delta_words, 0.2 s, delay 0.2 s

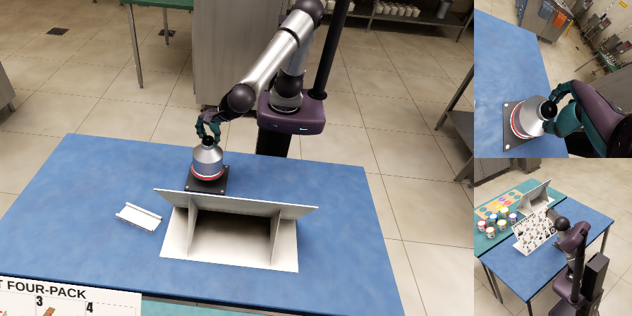R -47 696 831, 0 100 0, -71 0 70, 46, tips 14 16 124, 24 77 125, 7 77 125, -10 41 64, -22 40 58. Base. Camera 893, 5 68 73, 100 -7 0

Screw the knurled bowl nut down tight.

R left 3 up 1 away 1 tipaway 0 close 1t501501500i500500500m500500500r500499502l501500502 B500500500
